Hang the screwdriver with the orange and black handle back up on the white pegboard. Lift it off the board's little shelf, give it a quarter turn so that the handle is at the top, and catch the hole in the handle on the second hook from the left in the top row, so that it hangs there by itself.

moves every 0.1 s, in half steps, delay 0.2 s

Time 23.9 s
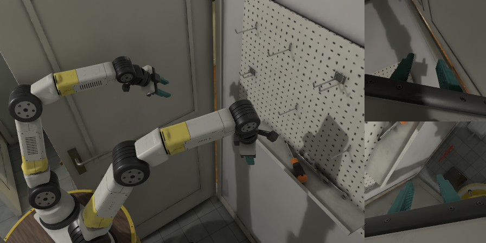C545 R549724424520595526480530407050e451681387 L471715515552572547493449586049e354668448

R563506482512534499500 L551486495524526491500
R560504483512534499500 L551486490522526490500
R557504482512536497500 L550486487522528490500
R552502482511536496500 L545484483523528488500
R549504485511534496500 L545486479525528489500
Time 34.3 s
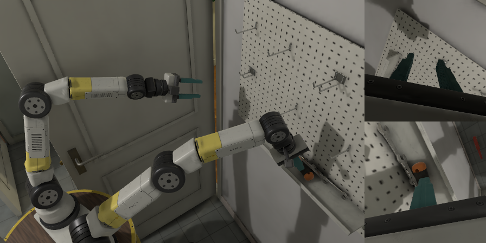C545 R588736419546588510414548481000e474704397 L503708502589534530520412543049e359671454

R496498498500500500538
hold
hold
hold
hold
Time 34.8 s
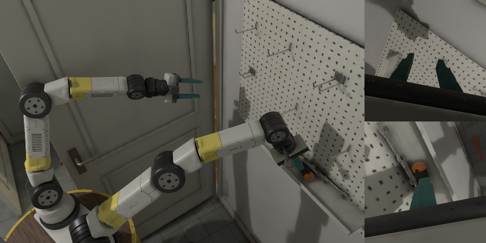C545 R588736419546588510414547481005e474704397 L503708502589534530520412543049e359671454

hold
R496498500
R501502503501500498500
R508506506502498496500
R514514508500496496500
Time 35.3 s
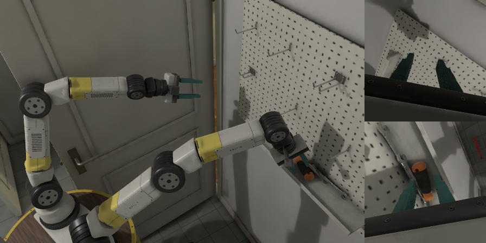C545 R588736419547588511414548481038e474705397 L503708502589534530520412543049e359671454

R514520508500496496500
R513524506502496496500
R509520504501498498500
R505514502
R502508501
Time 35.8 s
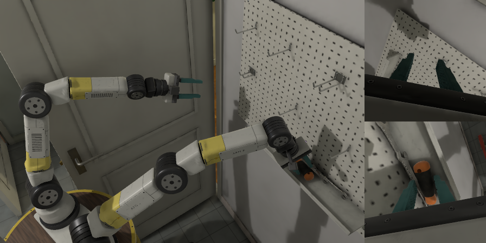C545 R593742421549586512416550479038e476708397 L503708502589534530520412543049e359671454

hold
hold
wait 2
R498502499500500500462
hold
hold
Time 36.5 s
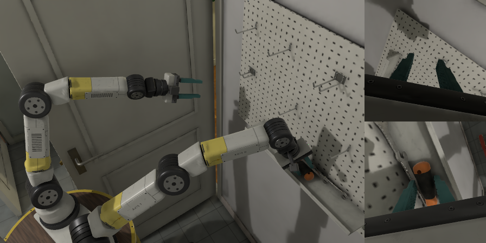C545 R594743421549587512416550479038e477710397 L503708502589534530520412543049e359671454

hold
hold
R494496499
R490490498
R485478495
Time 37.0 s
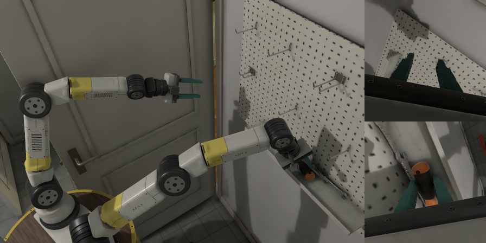C545 R594743421549587512416550479035e478710397 L503708502589534530520412543049e359671454

R479468493
R480468491
R484474493
R489486495
hold
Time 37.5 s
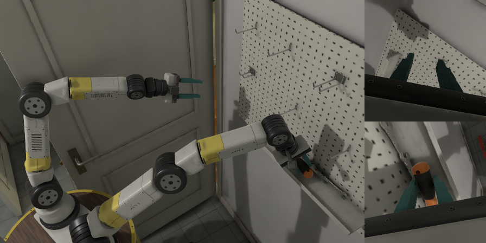C545 R591737420549587512416550479035e475705396 L503708502589534530519412543049e359671454

hold
hold
R487494494501500498500 L506500501503502497500
R475490488 L520502500508504493500
R453480483498494495500 L527504495514508484500
R440476477496486489500 L529504485520514480500
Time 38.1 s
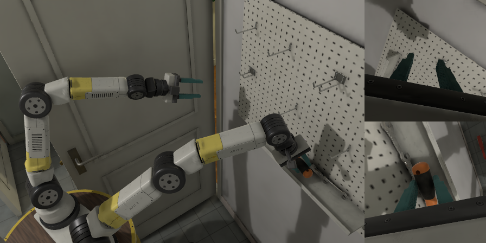C545 R589736419549586513416551479035e470700396 L505708502590532530519411541049e361671454

R438470481493478486500 L525500478523516478500
R443472490490474482500 L522496475524516476500
R449472496489472480500 L522492471524514476500
R453468503489472480500 L517488468524514476500
R457466507491472481500 L515484463526516477500
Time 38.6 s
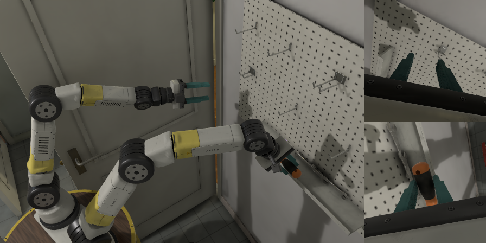C545 R575730415558580517429559462035e446678388 L513708497597509521505402521049e370673450

R460466510491472481500 L511482461525516478500
R461462513491472481500 L512482459523516478500
R461460518491472481500 L510480458524516476500
R464460521491472481500 L510480458524516476500
R467460524491472481500 L510480458524518476500
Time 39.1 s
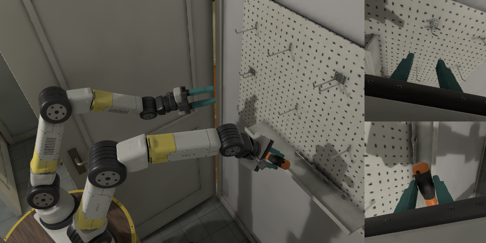C545 R564720417566570527455566440035e432670378 L518704487599485506485401498049e378676452

R469458525492472479500 L512480459524518476500
R470456528492472479500 L514480460523516478500
R471452531491472481500 L515480458523516478500
R471450535491472481500 L515482458524516476500
R472450538492472479500 L515484463524516476500
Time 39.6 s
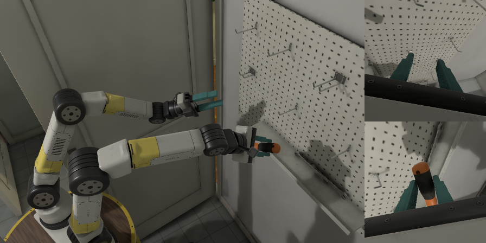C545 R556709424570559540487566426035e423668371 L522699475592464485462410479049e388683455

R474448539490472478500 L515484463524516476500
R474446543489472480500 L515486463524516476500
R473442545491472481500 L517488464523516478500
R474438547492472479500 L516488465523516478500
R477438546492472479500 L513488466523516478500
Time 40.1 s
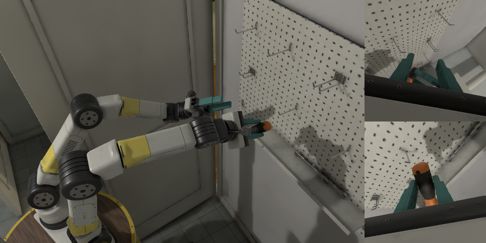C545 R550695436568550554520558421035e420667369 L528695465578452461439427468049e401694459

R479440546493474481500 L510492469521514479500
R482446540494478484500 L507494475517512481500
R485460528494484489500 L502494481513508486500
R488476517497490492500 L499496488508506493500
R492488507 L496498494503502497500
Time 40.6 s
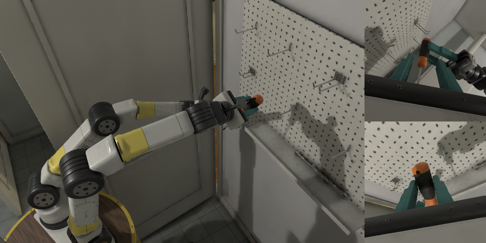C545 R545680448562543566547546425035e422667371 L532693456562448442423447465049e412706461

hold
hold
hold
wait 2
L496496500
hold
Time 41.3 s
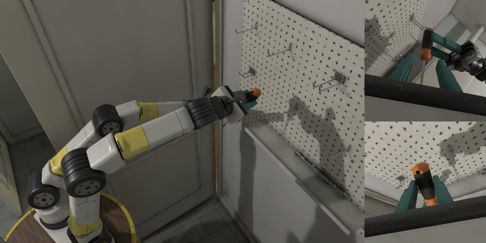C545 R545678449561542567551544426035e422667371 L532693455560448440421450464049e412707461

L497496501
hold
L496498500
hold
L497496497
L501492492
L510484483
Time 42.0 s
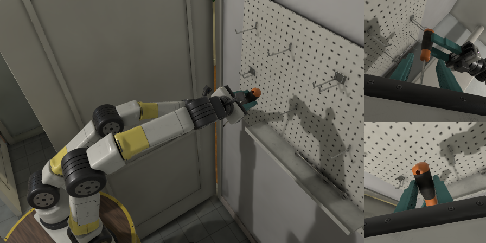C545 R544678449561542567551544426035e422667371 L532693455560448440421450464049e412707461

L520478472502500501500
L523476469
L524476471
R496496500 L517478477
L509484484
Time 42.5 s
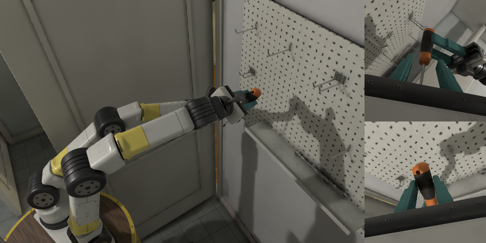C545 R545678449561542567551544426035e422667371 L538688449560449439421450464049e416710458

L503492493
L499496497
hold
L495498498500500500460
L495498498500500500460
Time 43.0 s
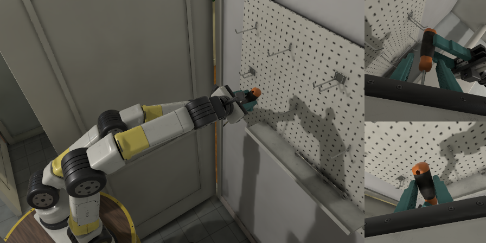C545 R545678449561542567551544426035e422667371 L541685447561449439421450464049e417711457

L496498500500500500460
L496498500500500500460
L496498500501500498475
hold
hold
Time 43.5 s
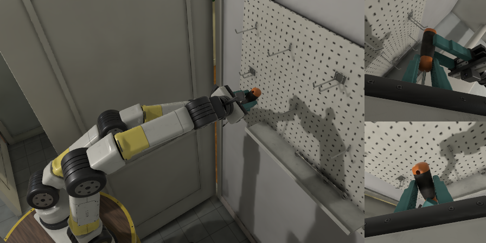C545 R544678449561542567551545426034e422667371 L541686446561449439421450464024e417711457

hold
hold
hold
R496498500500500500521
hold
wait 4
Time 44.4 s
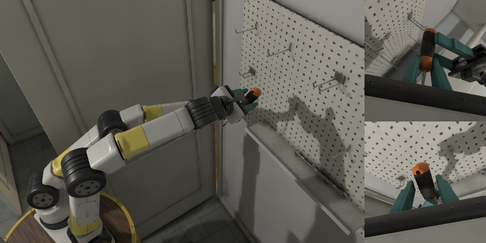C545 R544678449561542567551544426055e422667371 L541686446560449439421450464024e417711457

R493496497
R489494491
R482488481
R474482471
R472476461501500498500 L494490499497500501500
R473472457504498495500 L492478499497498503500
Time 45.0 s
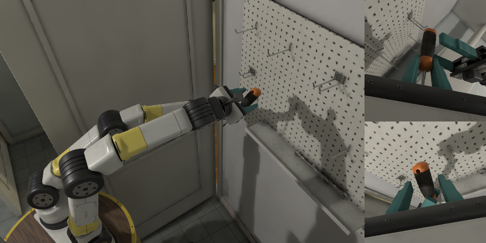C545 R542677446561542567551545426055e419667368 L541686446560449439421450464024e417711457

R477472454505496494500 L493456497496496505500
R480474451508494493500 L493432497490494508500
R487474450509494491500 L490418498486492511500
R495474449509494489500 L491410500485488513500
R502480452509494491500 L495408502482486516500
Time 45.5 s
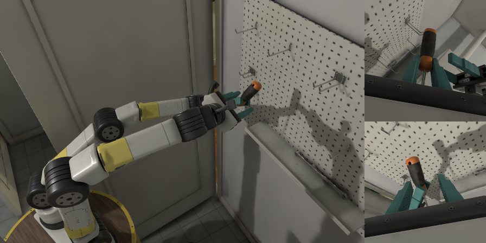C545 R537670434561535571555545430055e412666361 L540674446565448444425444465024e411702454

R506484457508496493500 L498412504481486518500
R506486468505496494500 L501420507478486519500
R503490479504498495500 L503434512478484519500
R501494489 L507452514478484519500
L509470515479486517500
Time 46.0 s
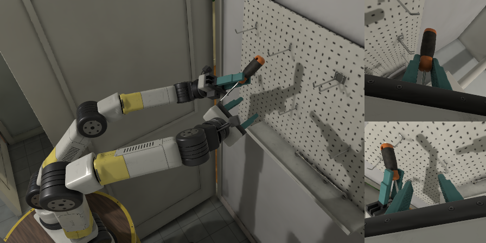C545 R539665422560526576562545436055e412666360 L540651447579451463440427468024e401689447

L510484516486490511500
L509492513493494506500
L507500510497498503500
L500500504
hold
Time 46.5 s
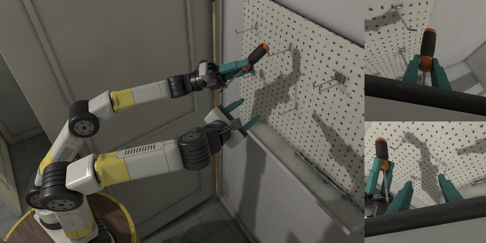C545 R539665422560525576562546436055e412666360 L544646451587457476452416474024e400688445

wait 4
L495498498
hold
hold
hold
L496498500
L497502501
L501504503500498500500
L502506505
